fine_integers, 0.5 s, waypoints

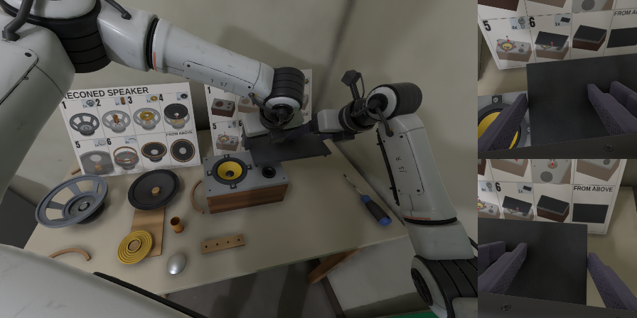R 644 -38 171, 49 39 -78, 47 -87 -13, 96. L 575 88 171, 48 17 -86, 49 -86 11, 96. Base. Head 18 46. Camera 147 25 536, 66 22 -72, 31 -95 0
64409,-3794,17078,-26530,-6115,-8673,9606,57498,8808,17105,-28883,-8123,-8256,9565,0,0,0,3182,8008

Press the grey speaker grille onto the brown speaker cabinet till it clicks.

56950,3867,16770,-26355,-6305,-8418,9434,50401,15601,16933,-28916,-8255,-8193,9401,-1,-7,-2,3166,8005
